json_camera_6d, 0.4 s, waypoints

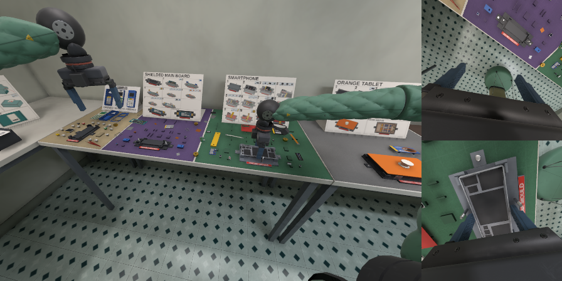R 230 47 683, 1 79 61, -18 61 -78, 80. L -386 -122 493, 0 79 61, 98 -10 14, 110. Base. Camera 486, 0 -79 -62
{"right": {"position": [0.230, 0.047, 0.683], "rotation": [0.984, 0.099, -0.146, -0.176, 0.607, -0.775], "gripper": 0.080}, "left": {"position": [-0.386, -0.122, 0.493], "rotation": [-0.174, -0.604, 0.778, 0.985, -0.105, 0.138], "gripper": 0.110}, "base": [0.000, 0.000, 0.000]}

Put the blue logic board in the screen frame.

{"right": {"position": [0.211, 0.029, 0.670], "rotation": [0.984, 0.099, -0.146, -0.176, 0.607, -0.775], "gripper": 0.052}, "left": {"position": [-0.385, -0.122, 0.493], "rotation": [-0.174, -0.604, 0.778, 0.985, -0.104, 0.139], "gripper": 0.110}, "base": [0.000, 0.000, 0.000]}
